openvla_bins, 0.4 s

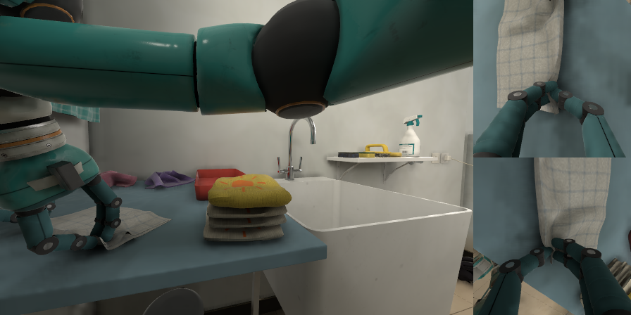R -222 123 246, 8 89 44, 32 -44 84, 0, tips 0 -9 145, 12 7 146, -12 8 147. L -390 116 307, 43 89 17, -35 34 -88, 0, tips 0 5 143, 12 0 145, -12 -7 146. Base. Head -3 3. Camera 158, 0 -100 -5

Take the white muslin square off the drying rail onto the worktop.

128 128 127 126 128 128 0 128 125 130 128 130 129 128 130 130 127 128 127 126 128 128 0 128 130 129 128 126 128 128 126 129 128 128 128 128 128
